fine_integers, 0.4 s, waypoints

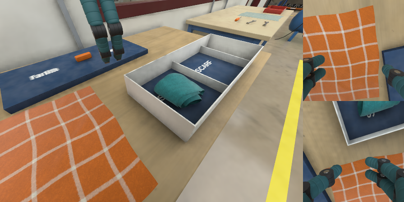R 412 -100 148, -1 0 -100, -100 8 1, 37, tips 0 -27 145, 12 27 147, -12 26 147. L 429 180 148, 0 0 -100, 100 -9 0, 92, tips 0 55 145, 12 -54 147, -12 -54 146. Base. Head -34 47. Camera 176 -45 237, 56 -38 -74, -57 -83 0
41226,-10021,14777,21240,-23081,-116,3694,0,-2746,14516,1152,2672,14654,-1152,2645,14671,42881,18003,14756,23169,21205,-10,9211,0,5539,14525,1152,-5407,14668,-1152,-5356,14641,0,0,0,-6005,8239

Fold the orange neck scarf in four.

41031,-10020,14831,21130,-23215,-88,3728,0,-2794,14557,1151,2677,14656,-1152,2656,14665,42695,18020,14814,23162,21192,5,9195,0,5545,14505,1151,-5367,14639,-1151,-5391,14637,-5605,290,1315,-6015,8223
